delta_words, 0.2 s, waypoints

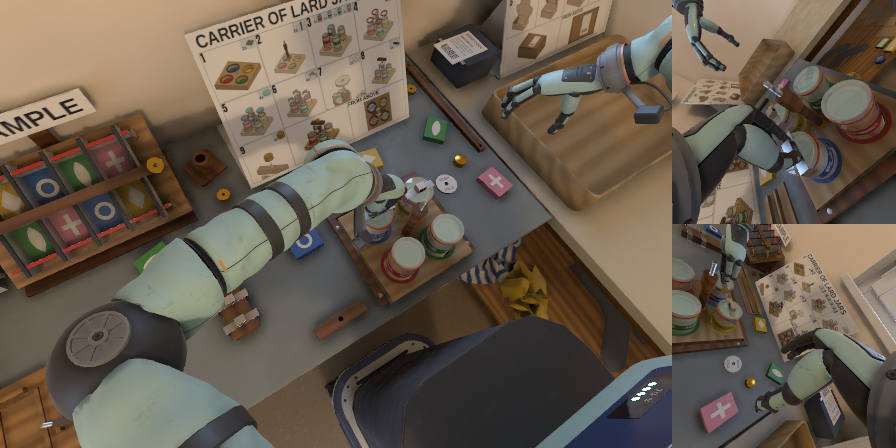R 358 445 405, 0 100 0, -91 0 41, 68, tips 13 -1 104, 18 79 106, 3 80 105. L 110 544 278, -1 100 4, -87 1 -50, 7, tips 13 -25 104, 13 -53 106, 5 -37 61. Base. Camera 656, 5 91 41, 100 -6 0

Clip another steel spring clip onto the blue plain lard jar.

R right 0 tipaway 0 open 1t500501500i500500500m500500500 L left 1 down 6 near 1 tipaway 0 close 3t500498500i500503499m500500500 B500500500
